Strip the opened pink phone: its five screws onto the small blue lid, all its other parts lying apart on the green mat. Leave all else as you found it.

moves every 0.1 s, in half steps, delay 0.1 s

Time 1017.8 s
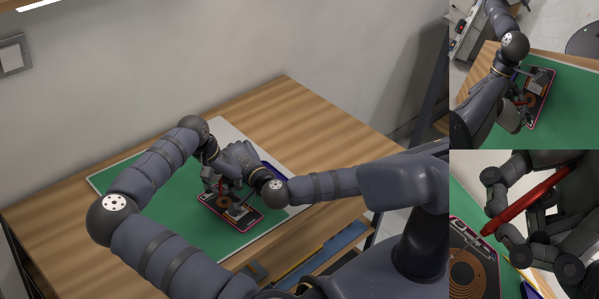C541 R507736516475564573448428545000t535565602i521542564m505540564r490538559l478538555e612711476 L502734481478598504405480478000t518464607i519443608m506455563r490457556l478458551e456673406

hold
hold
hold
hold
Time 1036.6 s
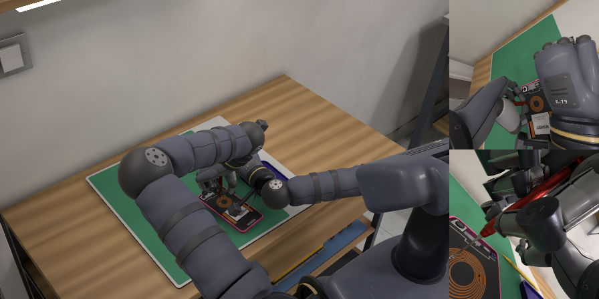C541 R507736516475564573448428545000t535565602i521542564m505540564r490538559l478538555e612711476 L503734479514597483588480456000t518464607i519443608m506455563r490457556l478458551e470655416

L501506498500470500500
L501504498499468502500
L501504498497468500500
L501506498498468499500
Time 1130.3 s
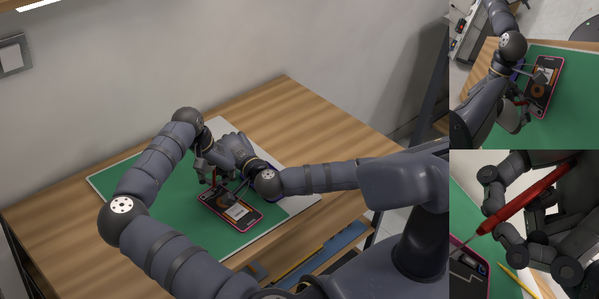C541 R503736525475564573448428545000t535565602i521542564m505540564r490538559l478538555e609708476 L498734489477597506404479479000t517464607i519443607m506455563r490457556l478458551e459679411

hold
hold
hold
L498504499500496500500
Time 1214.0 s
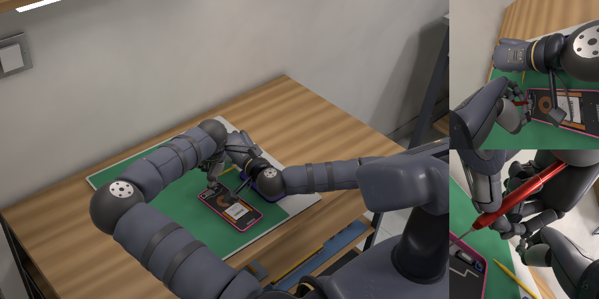C541 R505736526475564573448428545000t535565602i521542564m505540564r490538559l478538555e610708476 L498734489486597481484479404000t518464607i519443608m506455563r490457556l478458551e458667408

hold
hold
hold
hold
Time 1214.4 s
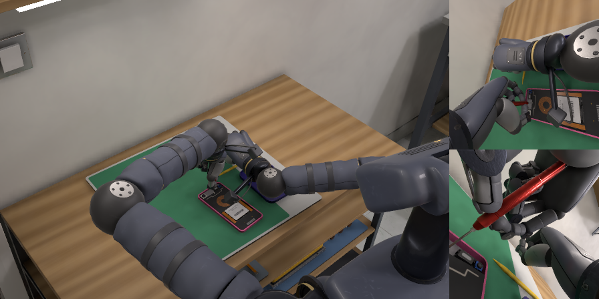C541 R505736526475564573448428545000t535565602i521542564m505540564r490538559l478538555e610708476 L498734489486597481484479404000t518464607i519443608m506455563r490457556l478458551e458667408

L498500499
L498498499
L500496500500512500500
L502494501500528500500
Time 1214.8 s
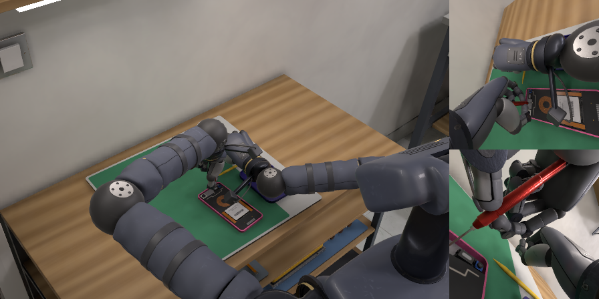C541 R505736526475564573448428545000t535565602i521542564m505540564r490538559l478538555e610708476 L498734489485597481483478404000t518464607i519443608m506455563r490457556l478458551e458667408

L502494501500548500500
L502496501500564500500
L502498501500578500500e497520500
L503500500500586500500
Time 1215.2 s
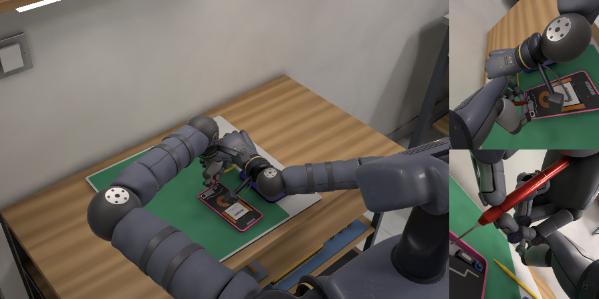C541 R505736526475564573448428545000t535565602i521542564m505540564r490538559l478538555e610708476 L498733489479597488447478418000t518464607i519443608m506455563r490457556l478458551e457670407

L504500501500590500500
L504502501500588500500
L503502500500578500500
L501502498500566500500e519514524
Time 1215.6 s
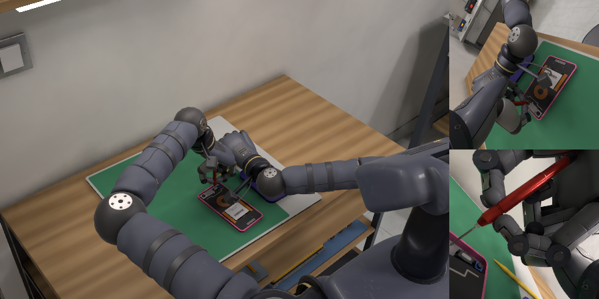C541 R505736526475564573448428545000t535565602i521542564m505540564r490538559l478538555e610708476 L499733490476597503408478467000t518464607i519443608m506455563r490457556l478458551e458676410

L503502500500550500500
L502500501502532501500
L500502500
L498502499500500500500
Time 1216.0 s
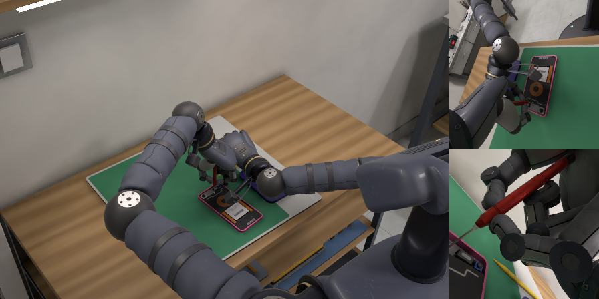C541 R505736526475564573448428545000t535565602i521542564m505540564r490538559l478538555e610708476 L499733491478597511402478497000t518464607i519443608m506455563r490457556l478458551e462679414

L498502499500494500500
L500500500500490500500
L500500500500488500500
L500502500500488500500
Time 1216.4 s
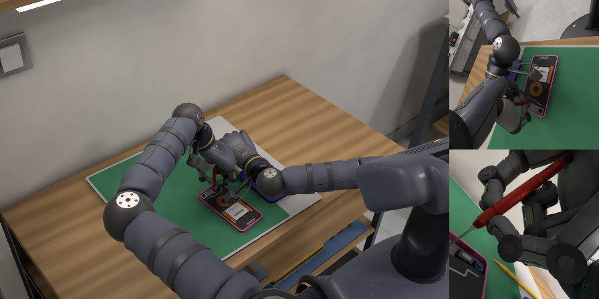C541 R505736526475564573448428545000t535565602i521542564m505540564r490538559l478538555e610708476 L499734490478597510403478493000t518464607i519443608m506455563r490457556l478458551e461679413

L500502500500486500500
L500502500500486500500
Re500502500 L500502500500488500500e497492495
L500502500500490500500
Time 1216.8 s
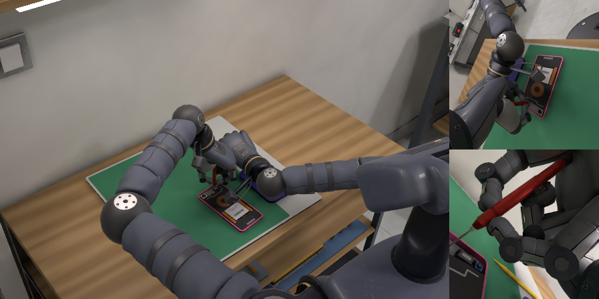C541 R505736526475564573448428545000t535565602i521542564m505540564r490538559l478538555e610708476 L499734490477597507404478483000t518464607i519443608m506455563r490457556l478458551e460679412

hold
hold
hold
hold
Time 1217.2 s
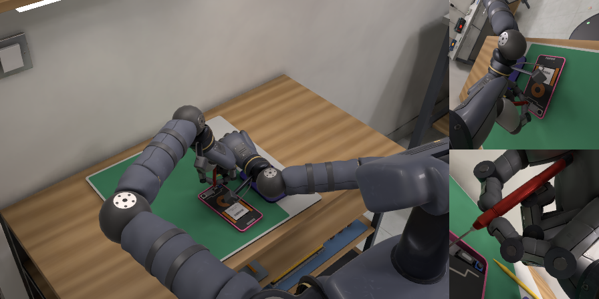C541 R505736526475564573448428545000t535565602i521542564m505540564r490538559l478538555e610709476 L499734490477597507405478480000t518464607i519443608m506455563r490457556l478458551e460678412

L498504499500496500500
L498504499500490500500
L498504499500484500500
L500506500500480500500
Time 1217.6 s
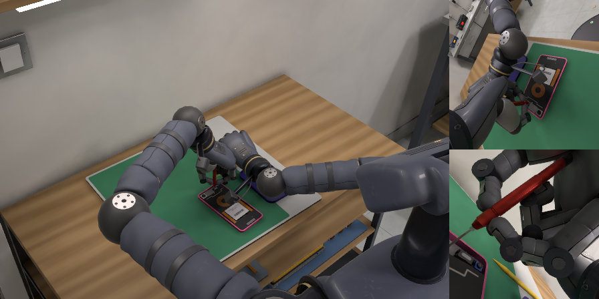C541 R505736526475564573448428545000t535565602i521542564m505540564r490538559l478538555e610709476 L499734490476597506406478475000t518464607i519443608m506455563r490457556l478458551e460678411

L498506499500476500500
L498504499500472500500
L497506500500470500500
L497506500500468500500
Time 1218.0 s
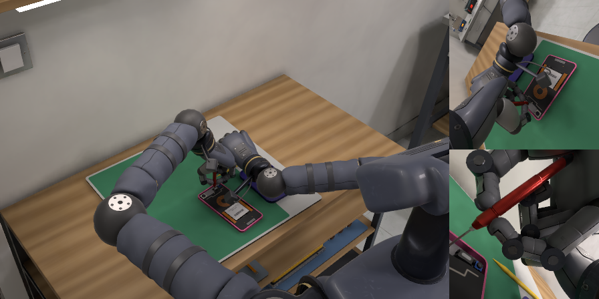C541 R505736526475564573448428545000t535565602i521542564m505540564r490538559l478538555e610709476 L498734490476597501412479458000t518464607i519443608m506455563r490457556l478458551e458677410

L498504499500468500500e495486493
L498504499500470500500
L498506499500470500500
L498506499498470499500
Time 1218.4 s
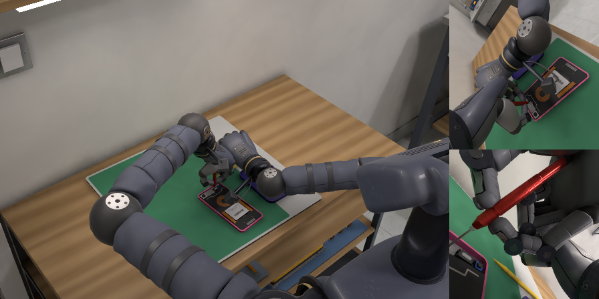C541 R505736526475564573448428545000t535565602i521542564m505540564r490538559l478538555e610709476 L498734490476597496424479439000t518464607i519443608m506455563r490457556l478458551e457674408

L498506499497470500500
L498506499499468502500
L500506500500468500500e500486497
L498504499500470500500
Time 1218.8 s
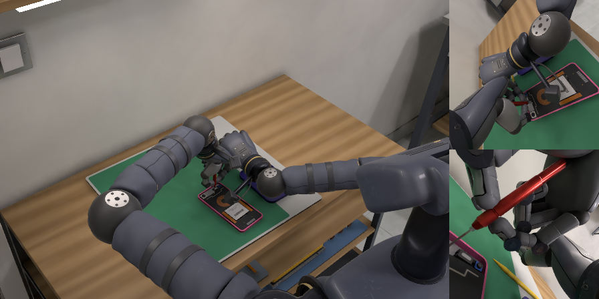C541 R505736526475564573448428545000t535565602i521542564m505540564r490538559l478538555e610709476 L498734490478597490440479423000t518464607i519443608m506455563r490457556l478458551e457672407

L498504499500470500500
L498506499500470500500
L498506499500468500500
L498504499499468502500
